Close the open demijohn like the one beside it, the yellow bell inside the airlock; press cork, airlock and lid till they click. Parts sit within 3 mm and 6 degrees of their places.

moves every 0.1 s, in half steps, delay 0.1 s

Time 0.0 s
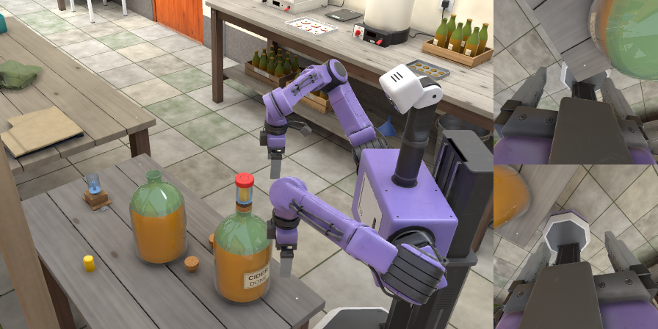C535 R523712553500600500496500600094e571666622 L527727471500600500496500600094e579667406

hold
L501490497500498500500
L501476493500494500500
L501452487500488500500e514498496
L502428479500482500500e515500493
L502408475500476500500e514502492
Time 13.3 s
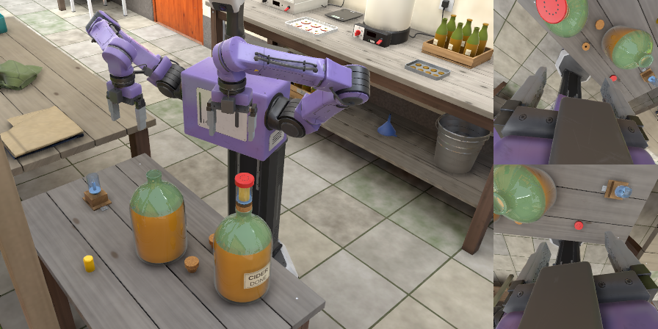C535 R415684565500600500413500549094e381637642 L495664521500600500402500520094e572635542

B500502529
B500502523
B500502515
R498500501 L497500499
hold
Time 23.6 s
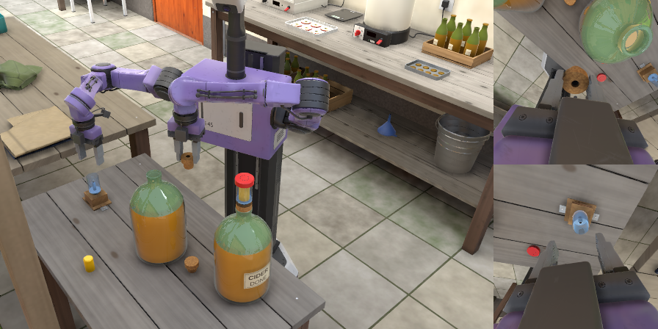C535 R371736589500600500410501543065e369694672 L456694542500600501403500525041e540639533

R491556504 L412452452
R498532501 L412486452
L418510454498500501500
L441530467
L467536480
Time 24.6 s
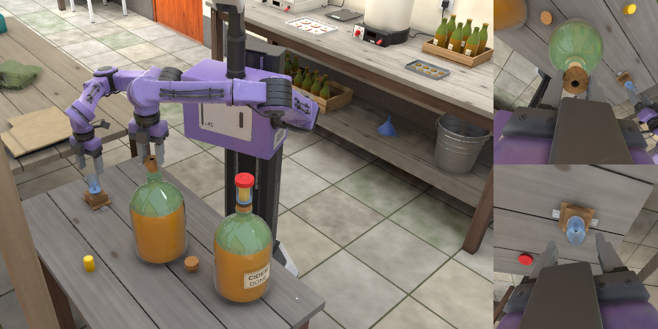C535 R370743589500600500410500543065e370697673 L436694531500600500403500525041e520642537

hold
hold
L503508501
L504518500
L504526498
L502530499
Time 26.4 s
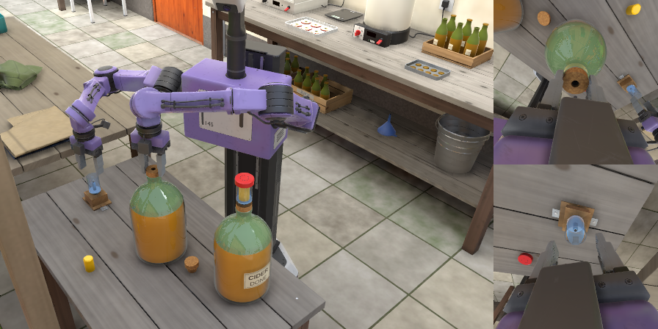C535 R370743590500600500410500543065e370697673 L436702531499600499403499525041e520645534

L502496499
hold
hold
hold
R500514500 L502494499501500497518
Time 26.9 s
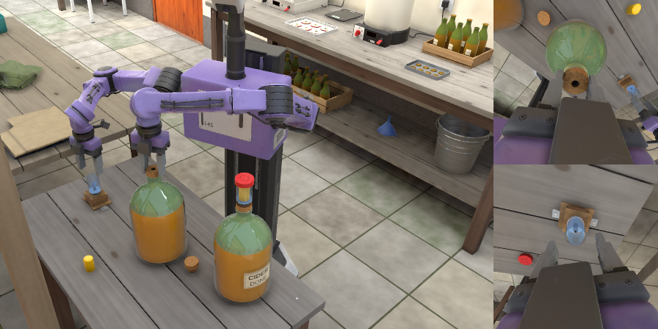C535 R369743589500600500410500543065e370697673 L436702531500600500403500525041e521645534

R500532500
R500548500 L501498502
R500552500
R500550500
R502542499
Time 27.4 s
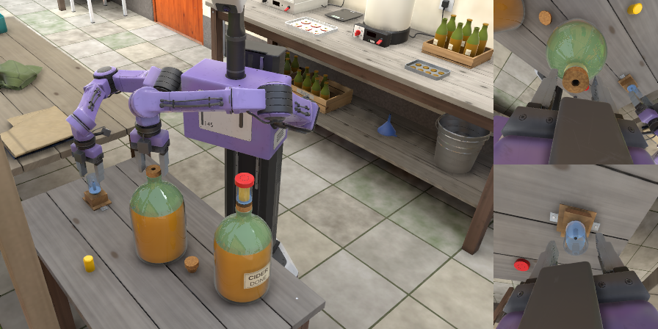C535 R369753589500600500410500543065e371698673 L436701531501600500403501525059e520645534

R502526499500500500500
hold
hold
R500500500500500500460
R500498500500500500460
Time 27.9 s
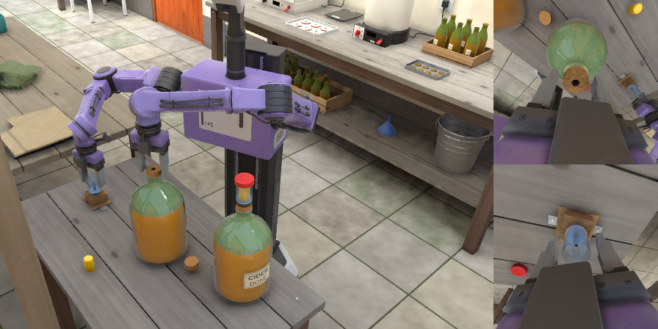C535 R370756589500600500410500543047e370697673 L436701531501600500403501525059e520645534

R500500500500500500460
R500500500500500500490
R501500502500500500490
R501500502500500500490
hold
R500500500
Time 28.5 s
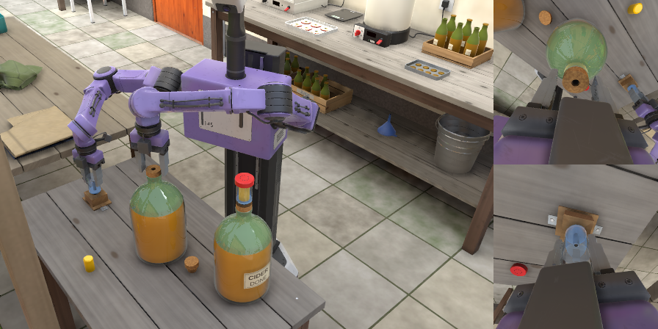C535 R370756589500600500410500543041e371698673 L436701531501600500403501525059e520645534

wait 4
R500482500 L500482500
R500464500 L504464498500500500503
R502446499 L520442491498496501500
R502438499 L545432482498490501506
R510432498 L569430469500482500500
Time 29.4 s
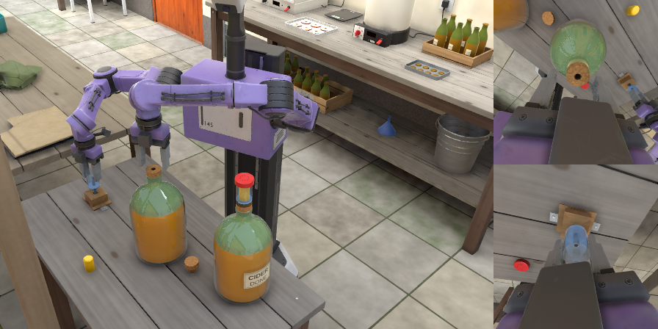C535 R369748589500600500410500543041e370697673 L439693530500600499403501523066e523641536

R520428495 L589436460500476500505
R538426492 L600442455500472500500
R555424486 L604446453500472500504
R573424482 L604450453502472499500
R584424477 L606452452502470499503
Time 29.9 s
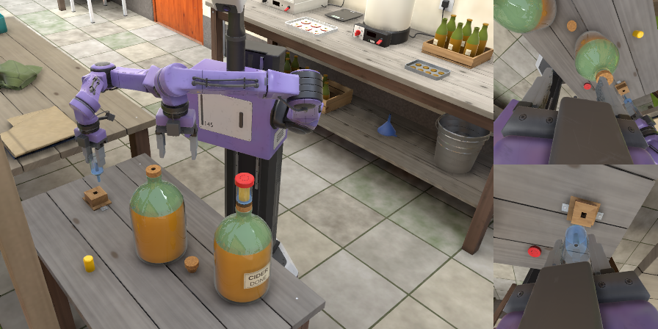C535 R379731587500600500410500543041e368689669 L461679520500600500400500502075e543636535

R582420467 L606452452502470499500
R573412458 L604450453499472498500
R556402449 L600452455499472498500
R542398442 L591456459499474498500
R526396436 L573466467499480498500
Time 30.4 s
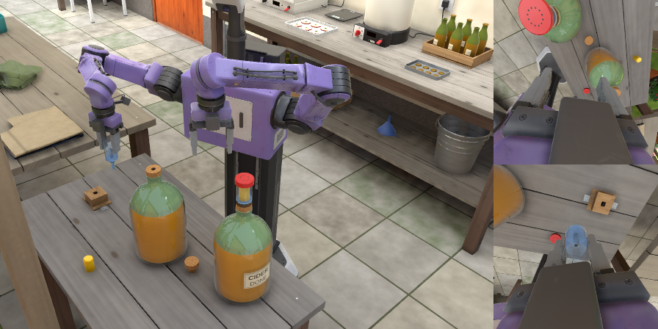C535 R394710577500600500410499543041e366665655 L484668509500600500402500480078e560634539

R518396433 L551476477499486498503
R508396431 L527488486
R503396429e537424437
R502398427e541432435
R507400427e546438431 L500500500
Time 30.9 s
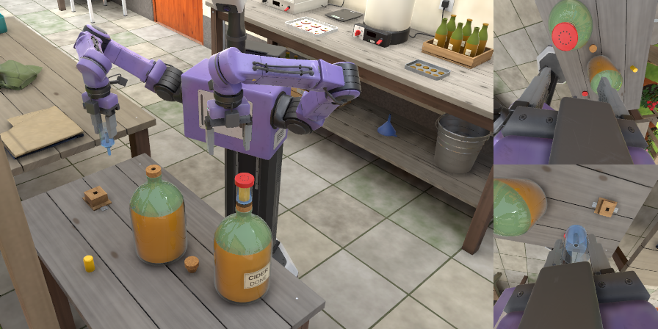C535 R396686561500600501410500543041e374645640 L490665505500600500403500474081e563633541

R519406426e553440428
R535414423e560444425
R558430424e566452422
R577448428e569460425
R595472438e565470431
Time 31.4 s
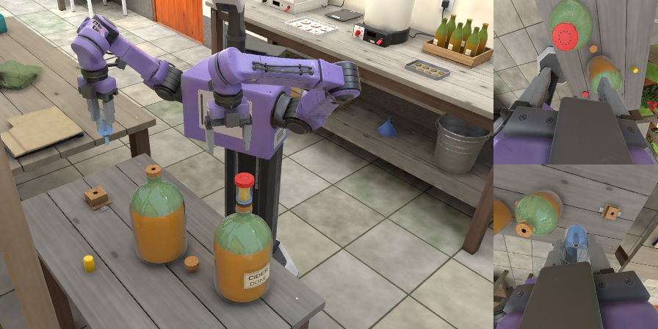C535 R405667543500600501410500543041e388633623 L491665505500600500403500474081e563633541

R606494448e558480439
R611514459e551488448
R608526467e546492455
R593536473e537496461
R576540479e527502468
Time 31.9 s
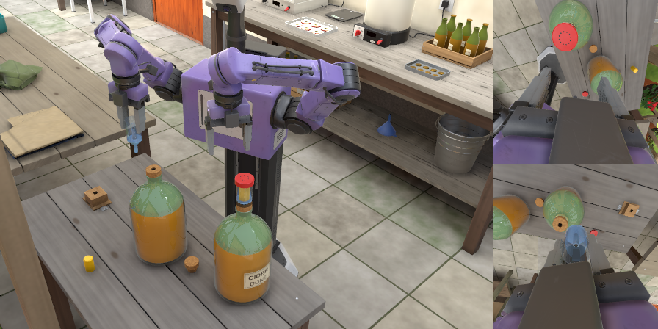C535 R429670533500600500409500543041e400629610 L491665505500600500403500474081e563633541

R549542487
R526540495
R508526499
R503512501
hold
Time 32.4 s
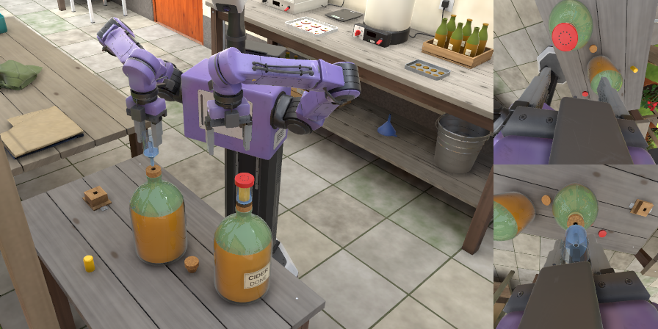C535 R436677531500600500410500543041e402630607 L490665505500600500403500474081e563633541

hold
hold
R501510502
R501522502
R501532502
R500536500
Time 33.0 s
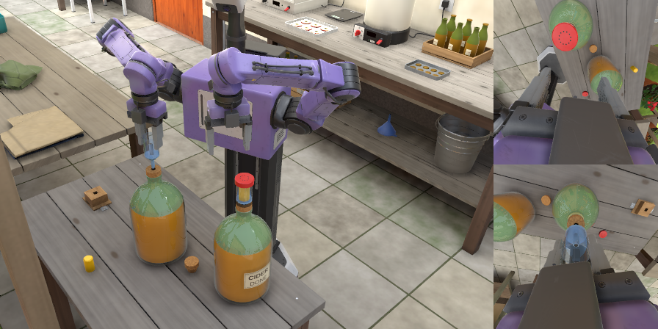C535 R436680531500600500410500543041e401631607 L491665505500600500403500474081e563633541

R500538500
R500538500e486512493
R500532500e486512493
R500526500
R500524500
